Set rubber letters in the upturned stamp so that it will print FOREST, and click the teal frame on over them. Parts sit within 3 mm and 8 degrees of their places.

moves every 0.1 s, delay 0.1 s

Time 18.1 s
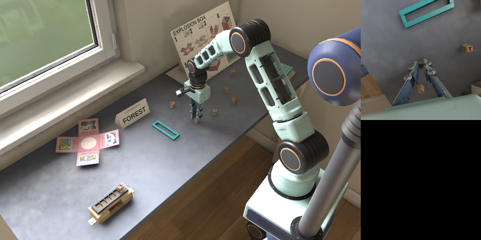C545 R516767523499600501432499574015e549635470

hold
R500493500
R500483499
R498468496
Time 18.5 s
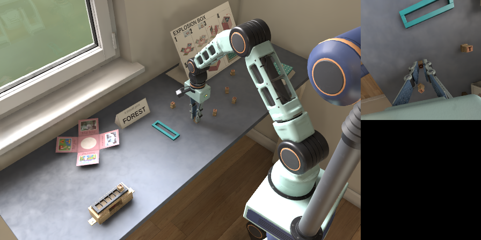C545 R516767523499600501432499574015e550634469

R494457492
R485455480
R477463468
R470478460499499499500
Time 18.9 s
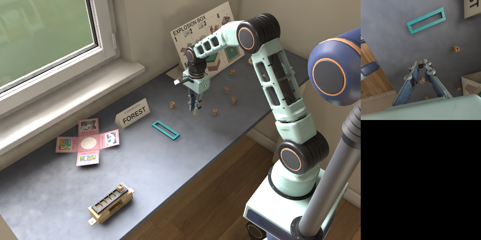C545 R513749519499600501432498574015e553625460

R466492454
R464499452
R464500451500499500500
R465500452
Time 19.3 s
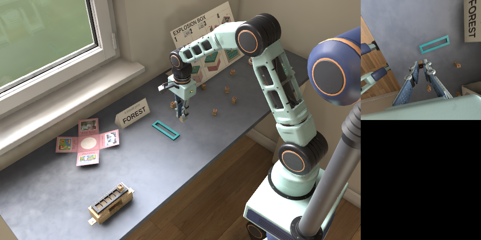C545 R499743499500600501432499573015e549621450

R465500452499499501500
R465500452e485500479
R465500452e483502478
R464500451500499500500e484504481
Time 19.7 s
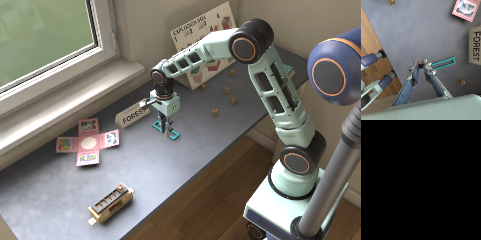C545 R485743481500600501431499572015e543620441

R465500452
R465500452
R464500452
R464500452500499501500
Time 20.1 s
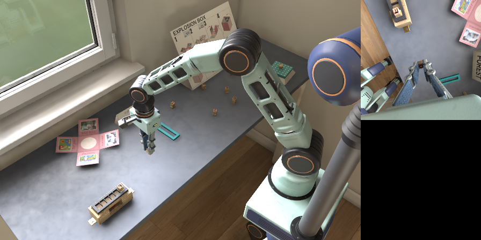C545 R470743459500600501430499572015e536623432

R465501452
R465501452
R467501456
R472502462
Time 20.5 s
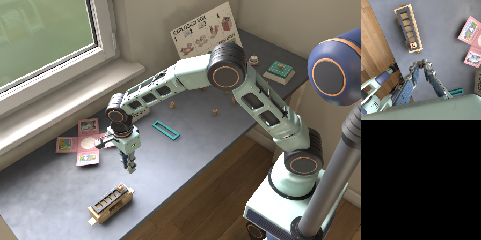C545 R454743438500600501430499571015e527628424

R479505471499499501500
R487507483
R494508492
R499506498500500500500
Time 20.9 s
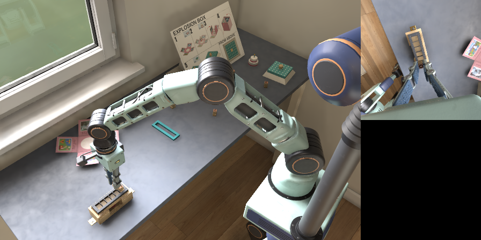C545 R443745422499600500429499570015e520634419

hold
R500500501
hold
hold
hold
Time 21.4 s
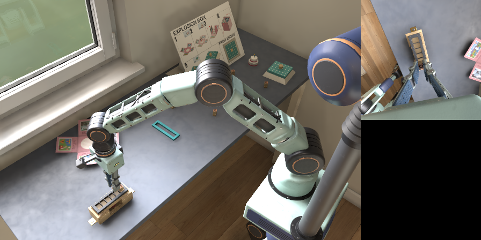C545 R442747421499600500429499570015e520635419

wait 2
R500505501
R501509501
R501512501
R500511500
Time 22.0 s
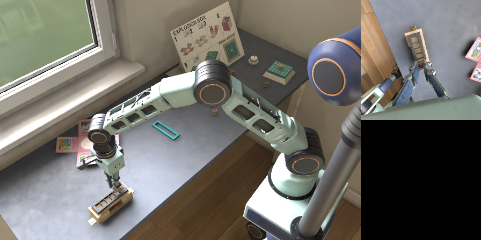C545 R442749422499600500429499570015e519636419

R500509500
R500508500
R500508500
R500507500
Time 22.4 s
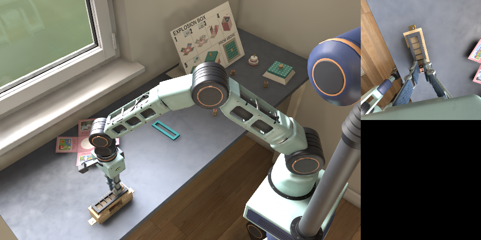C545 R442754422499600500429499570015e518637419

R500504500
hold
hold
R500500500500499500510
hold
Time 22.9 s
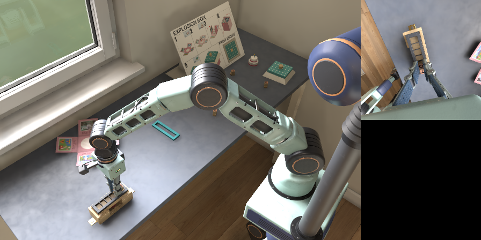C545 R442755422499600500429499570015e517638419

hold
R500500500
hold
hold
R500492500500501500511
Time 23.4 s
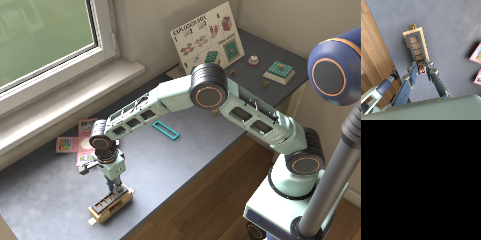C545 R442755422499600500428499570025e517638419

R502484503
R512480516500502500500e514484502
R523482531500504500500
R530488541500505500500
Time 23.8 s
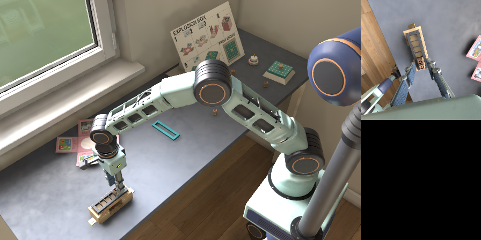C545 R443751423499600500429499571036e520634420

R535495547500505500500
R537500549500506500500
R537500550500507499500
R537500549500507499500
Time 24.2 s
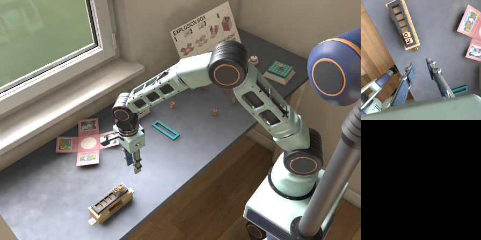C545 R459746444498600500436498577036e530626427

R536500548500507499500
R536500549500507499500
R536500549500507500500
R537500550501507500500
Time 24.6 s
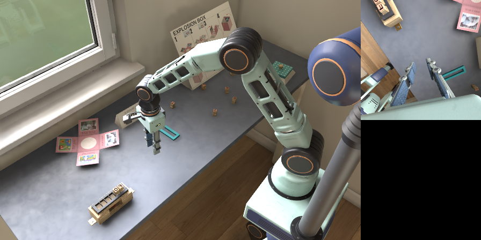C545 R475746466499600500445499583036e538622436

R537500549501508499500
R536500548500508499500
R536500549500508500500e510501517
R537500551500508500500
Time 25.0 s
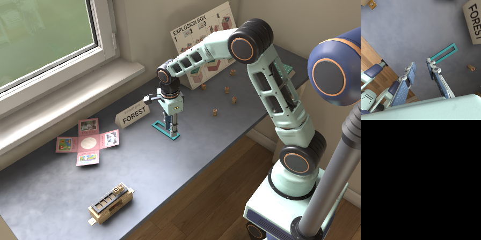C545 R492746488499600500455499589036e545621444

R536500549500508500500
R537500550501508499500
R536500549501508499500
R536500548500508500500
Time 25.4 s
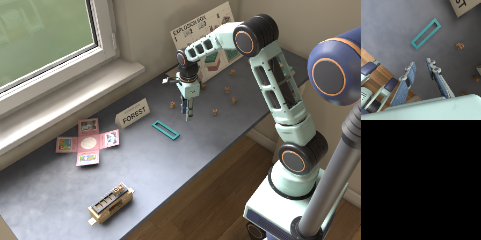C545 R508746510499600500466499594036e550623454

R537500550500507500500
R537500550501507500500
R536500550501508500500
R536500549501507500500
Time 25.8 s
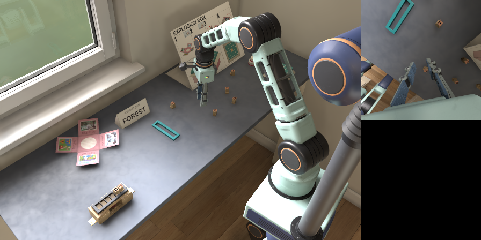C545 R524746532499600500477500597036e555628465

R537500549501507500500
R536500548500507500500
R536501549500506500500
R535507548501506500500e511532529
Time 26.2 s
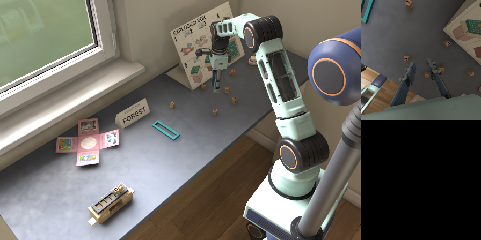C545 R540746554499600500488500599036e561637478

R531513543501505500500
R521522530501504499500
R513528517501504499500
R505524507
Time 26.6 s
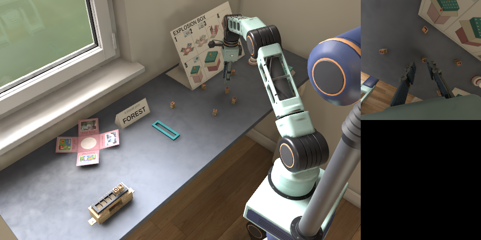C545 R554752572500600500496500600036e566652490

R500514502
R499506500
hold
hold
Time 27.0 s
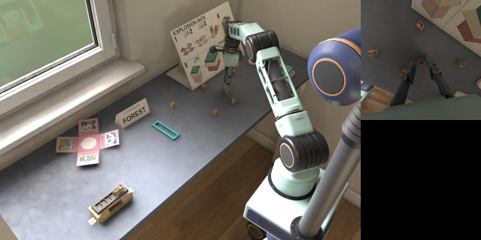C545 R555759574500600500498500600036e566657492

hold
hold
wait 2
R500506500500500500491
R500513500
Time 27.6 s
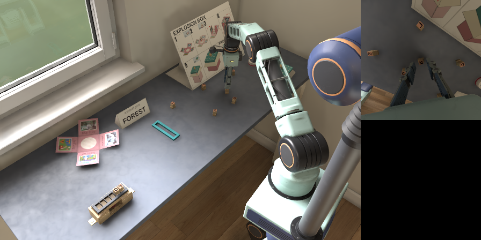C545 R555759574500600501498499600036e566657492

R500515500
R500513500
R500511500
R500508500
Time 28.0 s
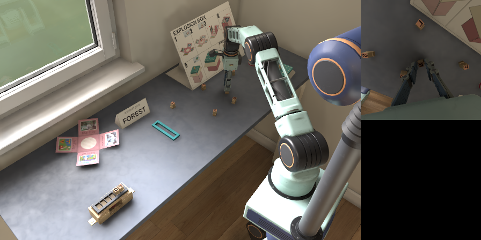C545 R555765574500600501498499600027e566660493

hold
hold
R500500500500500501473
hold
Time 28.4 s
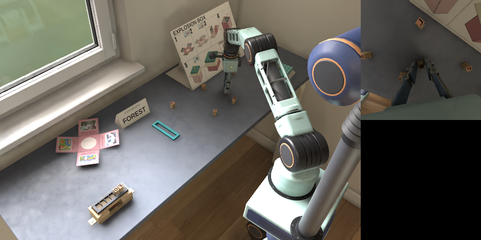C545 R555767574500600501498499600027e566661494

R500500500500500500500
hold
hold
hold
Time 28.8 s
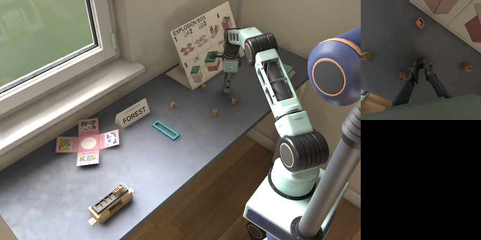C545 R555767573500600501498499600015e566661494

hold
hold
R500492500
R500482500
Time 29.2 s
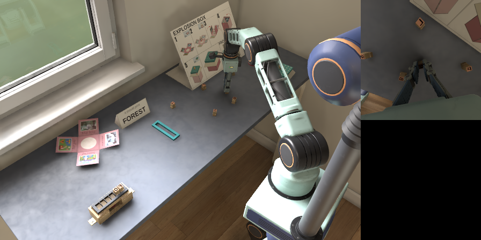C545 R555767573500600501498499600015e566661494

R498467497500498500500
R494457491500496500500
R485456480500495500500
R476464467499495500500
